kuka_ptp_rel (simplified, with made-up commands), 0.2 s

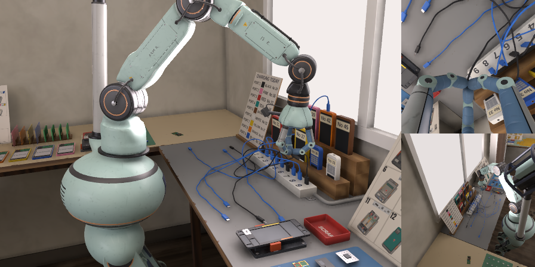R joints 37 31 93 5 57 -53, 399 -309 138, -8 6 -99, 97 23 -6, 2, tips 0 -10 133, 4 5 134, -9 5 130. Torso joints 298. Base. Camera -208 -1157 515, 34 89 -29, 93 -37 -4

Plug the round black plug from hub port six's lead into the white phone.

PTP_REL {A1 -0.58, A2 1.19, A3 -3.44, A4 -1.12, A5 3.82, A6 -6.73}
GRIP(0.0)
